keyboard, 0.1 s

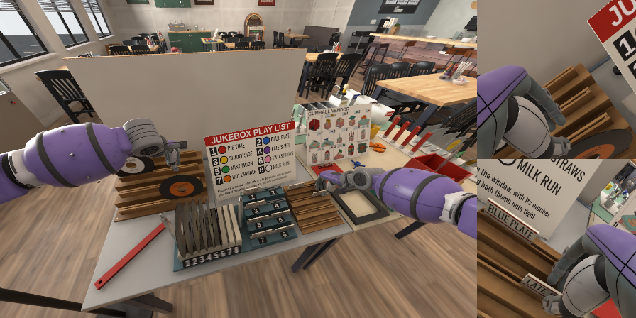R 359 566 416, -1 100 0, -25 0 97, 15, tips 15 32 124, 21 62 125, 4 62 126, -12 62 122. L -226 406 410, 0 100 0, 21 0 -98, 15, tips 15 -31 124, 21 -62 126, 4 -62 125, -12 -62 121. Base. Head 6 42. Camera 640, 0 67 74, 100 0 0

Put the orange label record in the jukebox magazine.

R> x1 L> f14
